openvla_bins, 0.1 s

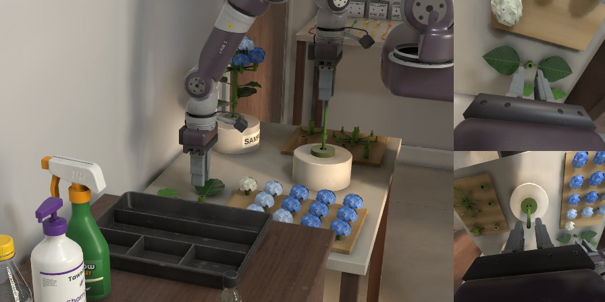R 231 -135 1717, -1 93 37, -30 35 -89, 26. L -59 59 1646, -2 93 37, -30 35 -89, 24. Base. Camera 1446, 2 -93 -37

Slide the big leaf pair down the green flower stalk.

128 121 127 128 128 128 70 128 128 128 128 128 128 65 128 128 128
